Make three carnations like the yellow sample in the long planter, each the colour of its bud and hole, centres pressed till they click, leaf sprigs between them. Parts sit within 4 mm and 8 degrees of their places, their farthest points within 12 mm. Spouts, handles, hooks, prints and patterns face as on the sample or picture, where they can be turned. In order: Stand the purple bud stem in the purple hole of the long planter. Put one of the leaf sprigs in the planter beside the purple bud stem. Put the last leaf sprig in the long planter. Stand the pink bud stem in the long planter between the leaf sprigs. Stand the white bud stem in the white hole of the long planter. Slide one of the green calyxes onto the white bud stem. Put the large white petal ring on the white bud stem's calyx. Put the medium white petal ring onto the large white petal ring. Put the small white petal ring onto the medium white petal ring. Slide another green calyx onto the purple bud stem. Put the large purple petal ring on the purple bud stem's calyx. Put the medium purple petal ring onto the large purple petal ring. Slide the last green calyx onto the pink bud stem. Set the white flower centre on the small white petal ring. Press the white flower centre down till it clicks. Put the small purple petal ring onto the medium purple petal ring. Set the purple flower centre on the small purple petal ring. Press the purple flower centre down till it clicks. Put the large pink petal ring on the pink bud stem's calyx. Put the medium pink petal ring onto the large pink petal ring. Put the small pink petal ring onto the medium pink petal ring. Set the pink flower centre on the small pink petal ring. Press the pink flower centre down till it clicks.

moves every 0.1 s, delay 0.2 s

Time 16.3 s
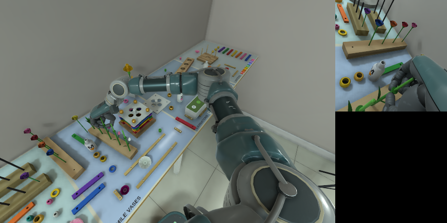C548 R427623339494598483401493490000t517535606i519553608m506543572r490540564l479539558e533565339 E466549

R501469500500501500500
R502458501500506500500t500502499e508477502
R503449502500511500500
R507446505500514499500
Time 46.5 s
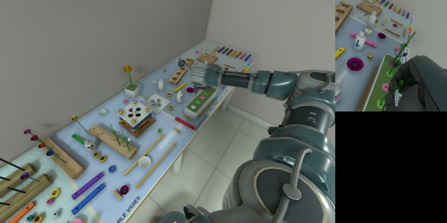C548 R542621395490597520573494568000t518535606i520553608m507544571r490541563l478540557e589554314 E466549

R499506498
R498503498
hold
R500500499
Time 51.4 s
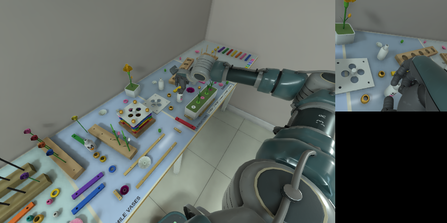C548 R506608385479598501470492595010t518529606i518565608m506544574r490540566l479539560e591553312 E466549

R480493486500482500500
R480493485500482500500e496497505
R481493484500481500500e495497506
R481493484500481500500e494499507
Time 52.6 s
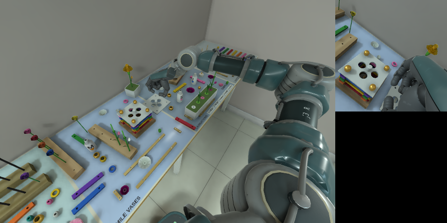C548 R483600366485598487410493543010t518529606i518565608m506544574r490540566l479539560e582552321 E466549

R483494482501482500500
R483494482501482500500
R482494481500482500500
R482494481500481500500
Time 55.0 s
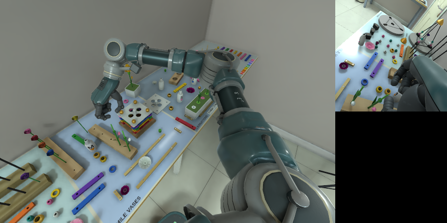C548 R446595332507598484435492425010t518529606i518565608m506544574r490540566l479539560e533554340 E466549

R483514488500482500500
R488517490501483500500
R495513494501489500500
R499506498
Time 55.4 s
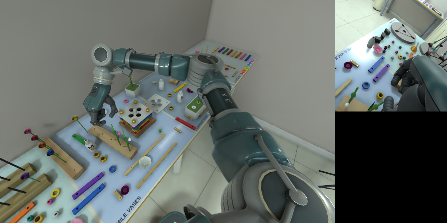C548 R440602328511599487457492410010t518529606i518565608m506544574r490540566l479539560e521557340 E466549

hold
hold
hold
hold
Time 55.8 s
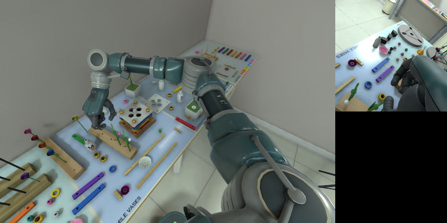C548 R440603329511599487458493410010t518529606i518565608m506544574r490540566l479539560e520558340 E466549

hold
R500512501500500499500
R499525503e494509499
R499534502e496514498
R500536499500499500500e497518497
R500535498e495517497
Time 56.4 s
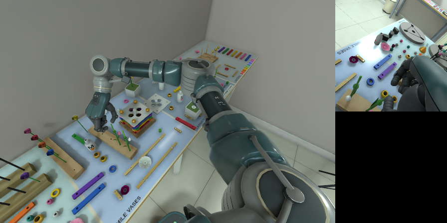C548 R440614330512598486458493410010t518529606i518565608m506544574r490540566l479539560e518561339 E466549

R500529498e498513497
R500517499
R500508499
hold
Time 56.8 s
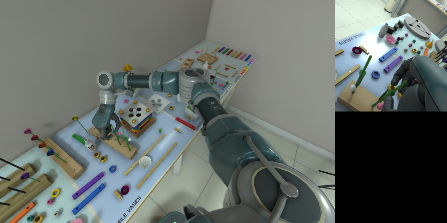C548 R440624330512598486459493409010t518529606i518565608m506544574r490540566l479539560e517567338 E466549

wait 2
R500500499t499505500i500495500
R500501499
Ri501495500
Ri501494500
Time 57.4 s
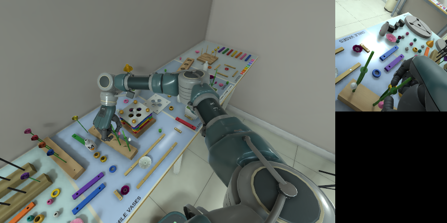C548 R440625330512598487459493409007t517531606i518563608m506544574r490540566l479539560e517567338 E466549

Rt501501500
R500499499t500502500i500494500
R500498499t500503500i500494499
Rt500503500
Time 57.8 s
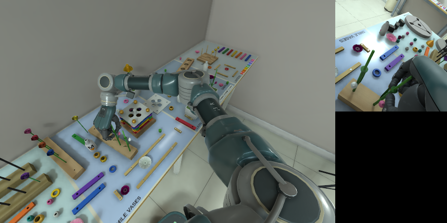C548 R440625330512598487459493409000t517534607i519556608m506544574r490540566l479539560e517567338 E466549

R500497498t500499499i500499499
R500496498t500500499i500499499m500500499r500501499l500500499
R500491499m500500497r500501498l500500498
R500486499t501502499i501498499
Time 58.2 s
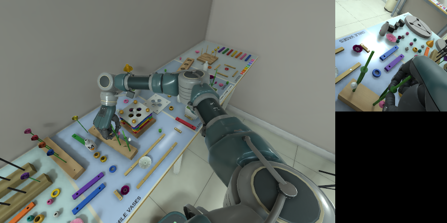C548 R440624330512598487459493409000t517535606i519554608m506544574r490540566l479539559e517567338 E466549

R500477500m500500497r500500498l500501498
R501469501500502500500i500498499r500500498
R505460503500507500500e513480504
R511454505500512500500l500500499e522475505
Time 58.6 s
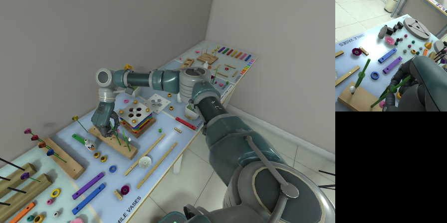C548 R440617330512598487458493409000t518535606i520553608m506544571r490541564l479540557e519563339 E466549

R520455512500514500500
R528461517500515500500
R533467522500516500500
R537473524500515499500
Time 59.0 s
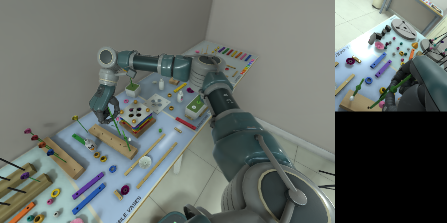C548 R448596336509598485441493420000t518535606i519553608m506544570r490541562l479540556e532554340 E466549

R539476525500515499500
R539479526500515499500
R540479526501515499500e536489490
R540480526501515499500e534488489
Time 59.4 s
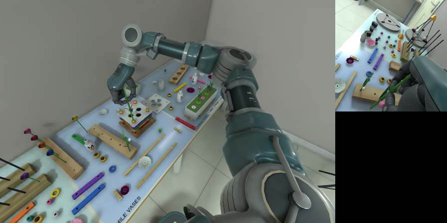C548 R463587346506598483425493434000t518535606i519553608m506544570r490541562l479540556e549551338 E466549

R540479526500515500500
R540480527500515500500
R540481527500515499500
R540481526501515499500
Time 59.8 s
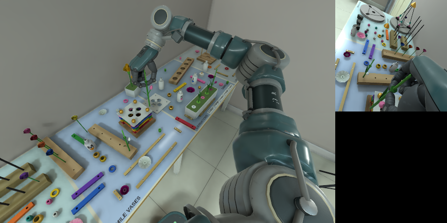C548 R480577358502598482412494453000t518535606i519553608m506544570r490541562l479540556e563547332 E466549

R541482526501515499500e519494490
R541484527501515499500e516495491
R541486527500515499500e513496491
R542488527500515499500e510496493
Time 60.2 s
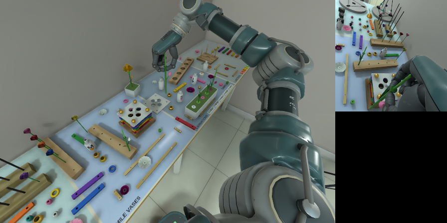C548 R501570371499599483403495477000t518535606i519553608m506544570r490541562l479540556e572546328 E466549

R543490528500514499500
R543493528501514499500
R542498527501515499500
R542504527501515499500
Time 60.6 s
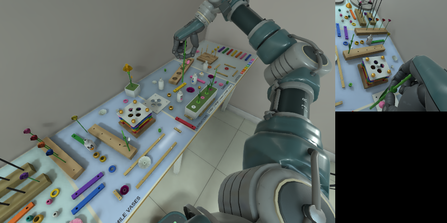C548 R519565384496599483400496499000t518535606i519553608m506544570r490541562l479540556e575544325 E466549

R541513526500515499500
R538520525500515499500
R533529521501515499500
R528537517501515499500
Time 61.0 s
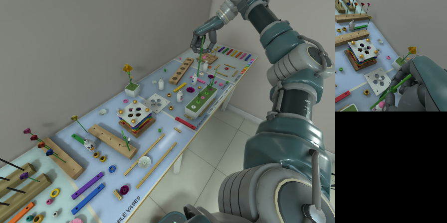C548 R537570396493598484402497522000t518535606i519553608m506544570r490541562l479540556e576545324 E466549

R522544512501515500500e511510492
R515548508501515500500
R509550504500515499500
R504549501500514499500
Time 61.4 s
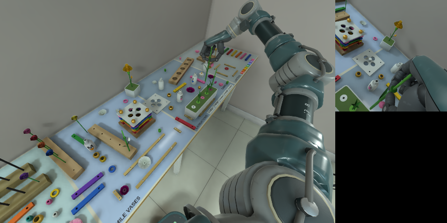C548 R547589403490599487410497543000t518535606i519553608m506544570r490541562l479540556e581550321 E466549

R501534499501509500500
R500517498
R500506498
R499503498
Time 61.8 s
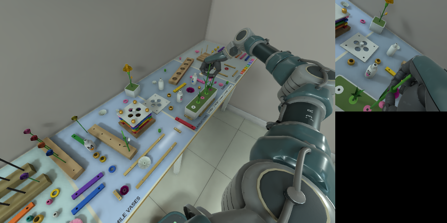C548 R549604404489599488417498555000t518535606i519553608m506544570r490541562l479540556e585553318 E466549

hold
hold
hold
hold
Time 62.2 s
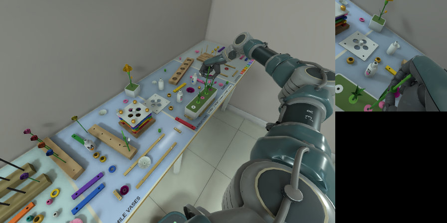C548 R549606404489599488417497555000t518535606i519553608m506544570r490541562l479540556e585553318 E466549

hold
hold
R499498498
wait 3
R501506498500503502500
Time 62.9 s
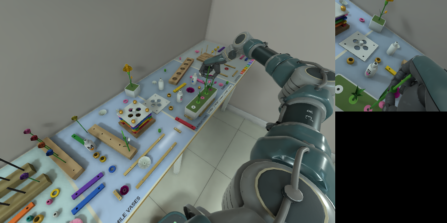C548 R549605404489599488417497555000t518535606i519553608m506544570r490541562l479540556e585553318 E466549

R503513498500506503500
R503514498500505502500
R500511498
R498510499
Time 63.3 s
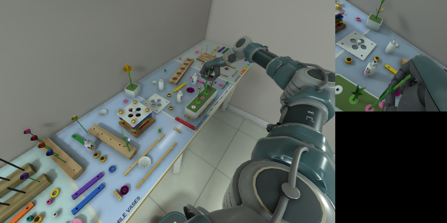C548 R549610404485598489420495560000t518535606i519553608m506544570r490541562l479540556e586554316 E466549

R499509499
R500505498
hold
hold
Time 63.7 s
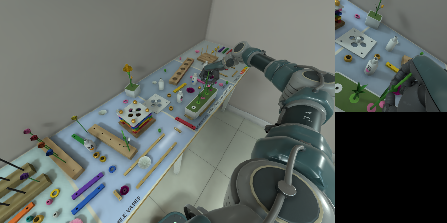C548 R549614404485598489420495560000t518535606i519553607m506544570r490541562l479540556e586555317 E466549

R499498498
R499495499
R499495499
R499496499
hold
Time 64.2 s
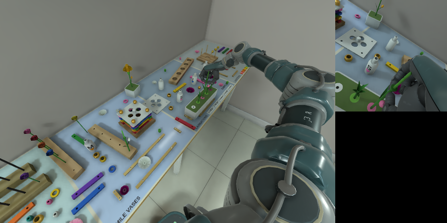C548 R549613404485598489420495560000t518535606i519553608m506544570r490541562l479540556e586555317 E466549

hold
hold
R498500499
R498500500
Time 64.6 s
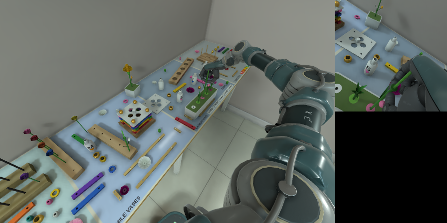C548 R549612404485598489420495560000t518535606i519553608m506544570r490541562l479540556e586555317 E466549

R499500500
R499501499
R499504498
R500507498
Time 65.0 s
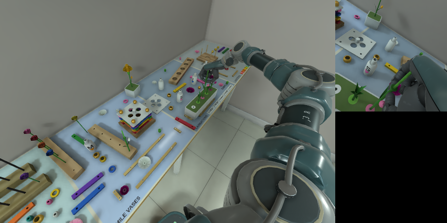C548 R549613405485598489420495560000t518535606i519553608m506544570r490541562l479540556e585555317 E466549

hold
hold
R499499498
hold
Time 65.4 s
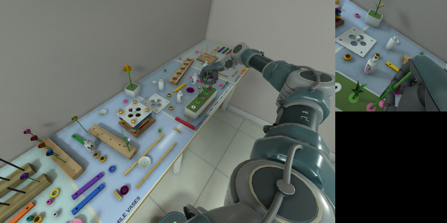C548 R549615405485598489420495560000t518535606i519553608m506544570r490541562l479540556e585556318 E466549

R500501498t499501500
R500509498t500501500i500499500
R499517498t500499500i500501500
R499516498t501498500i500502500
R499511498i500502500
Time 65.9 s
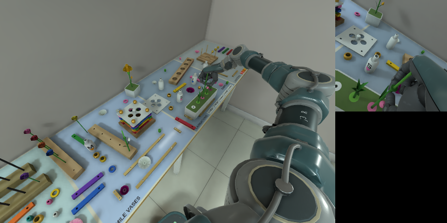C548 R549619405485598489420495560000t517535606i519553608m506544570r490541562l479540556e584557318 E466549

Rt500497500i499503500
Rt500494502i499507500m500500501r500500501l500500501
R500497498t499489501i498512500m500500502r500500502l500500502
R500492498t499493501i499511500
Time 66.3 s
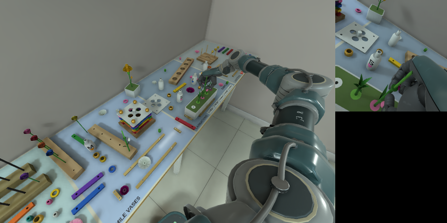C548 R549622404485598489420495560004t518531606i518557608m506544570r490541562l478540556e583558319 E466549

R500475499t499498499m500500502r500500502e501493499
R499459499t500502499m500500502r500500502l500500501e503487498
R499451498m500500502
R498451497500499500500
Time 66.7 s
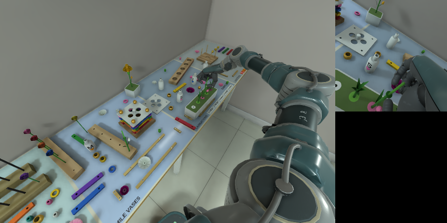C548 R549613405485598489420495560015t517525606i517567608m506543573r490540565l478540558e585555317 E466549

R492457491500492500500l501499501
R484464485500484500500
R475475479500481500500
R470484473500481500500
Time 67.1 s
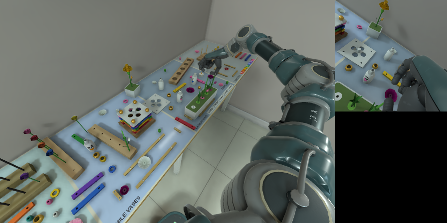C548 R544593401487598487412494547014t517526606i517568608m506543574r490540566l479539559e585551318 E466549

R468490470500481500500
R467494470500481501500
R466498470500480501500
R466500470500480500500
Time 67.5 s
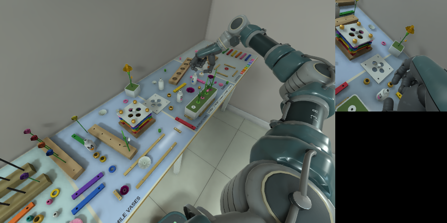C548 R532590390491598485403494523014t517526606i517568608m506543574r490540566l479539560e585551318 E466549

R466502470499481500500
R467503469499481500500e492499507
R467504470500481501500e492499507
R467505470500481501500e490501509
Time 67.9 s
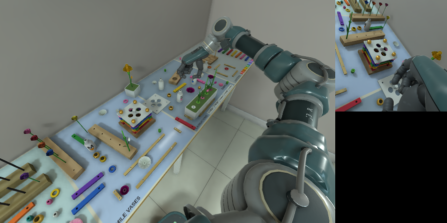C548 R516591376496598482401494490014t517526606i517568608m506543574r490540566l479539560e582552320 E466549

R467505470500481500500e487502510
R467505470500481500500e484503511
R467506470500481500500e483502512
R467507470500481500500
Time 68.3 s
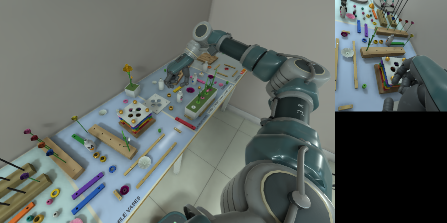C548 R501594364501598482408494462014t517526606i517568608m506543574r490540566l479539560e577552325 E466549

R467506470500481501500
R468507470499481501500
R468507470499482500500
R467506470500482500500e472503513
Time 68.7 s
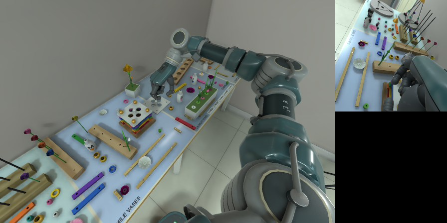C548 R489596353505598482420493440014t517526606i517568608m506543574r490540566l479539560e568553330 E466549

R467505470500481500500e469500513
R467505470500481501500
R467505470500481501500
R467504469500481500500
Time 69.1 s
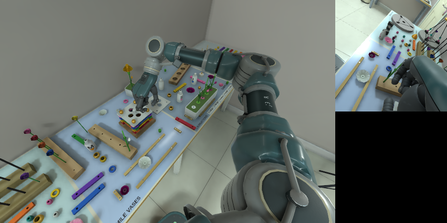C548 R475599341509598484440493420014t517526606i517568608m506543574r490540566l479539560e554554336 E466549

R467504469500481500500e460501508
R467503469500481500500
R467502470500481500500
R469503472500483501500
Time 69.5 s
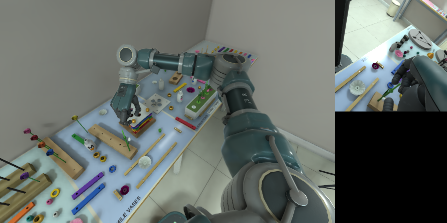C548 R461601328513598487466493406014t517526606i517568608m506543574r490540566l479539560e537555340 E466549

R481503482500489501500
R495503493
hold
R501500499
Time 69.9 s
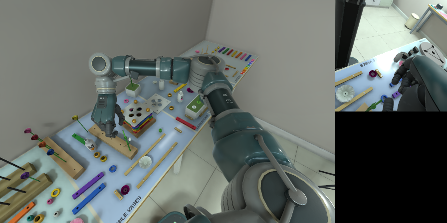C548 R453602321515598490483492402014t517526606i517568608m506543574r490540566l479539560e525557340 E466549

hold
hold
hold
R500500499
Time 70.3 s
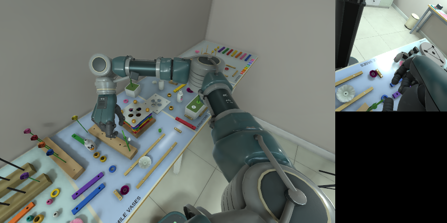C548 R452602321514598490482492402014t517526606i517568608m506543574r490540566l479539560e525557340 E466549

hold
R500500499
R500500499
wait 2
R501511500t500501500i500499500
R502524501t500502500i500498499m500500498r500500499l500500499e501509499
R502534501t500501500i500499500m500500501r499500500l500501500e499512499
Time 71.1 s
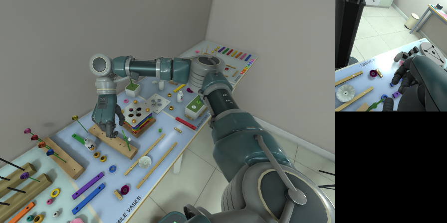C548 R453604322514598490482492402014t517526606i517568608m506543574r490540566l479539560e525558340 E466549

R501537500500499500500t500501500i500498500m500500499r500500499l500500499e498516498
R500535498t500501500m500500501r500500501l500500501e496516498
R500528498r500500499l500499500
R500518498t500501500i500498500m500500499l500500499
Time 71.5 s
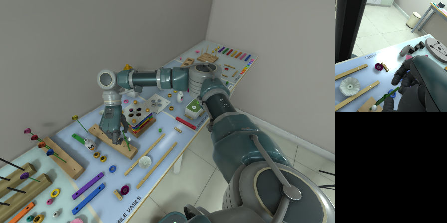C548 R453620322515598489483492402012t517528606i517566608m506543573r490540565l479539559e525564339 E466549

R500508499i500499500m500500501r500500501l500500501
Ri500501500r500500501l500500501
Ri500501500m500500501
hold
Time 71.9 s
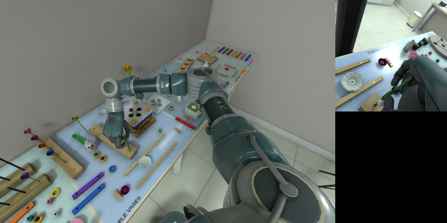C548 R453625322515598489483492402010t517529606i518565608m506543574r490540566l478539560e524566339 E466549

hold
R499500498t500505500i500495500
R498501498
Ri501495500
Ri501495500
Ri501495500
